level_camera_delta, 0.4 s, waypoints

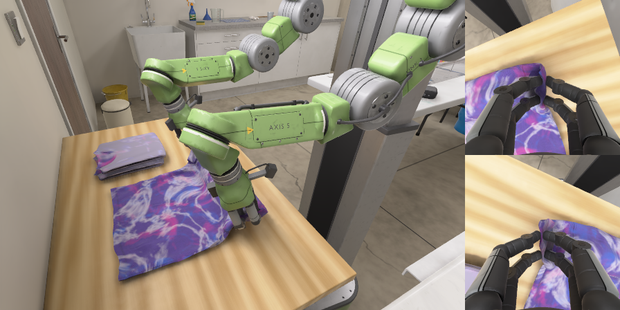R -111 441 706, 32 93 17, 73 -13 -67, 0, tips 19 -8 144, 18 8 144, -18 9 144, -18 -7 144. L 43 441 399, 32 93 16, 11 13 -99, 0, tips 18 9 144, 18 -6 142, -18 -9 144, -18 7 144. Base. Camera 518, 1 57 82, 100 -1 0

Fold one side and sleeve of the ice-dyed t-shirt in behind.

R492511495498500503500t499523487i500469480m500468479r500530481 L492512496499500503500t500478487i500529482m500531480r500469480 B500500500
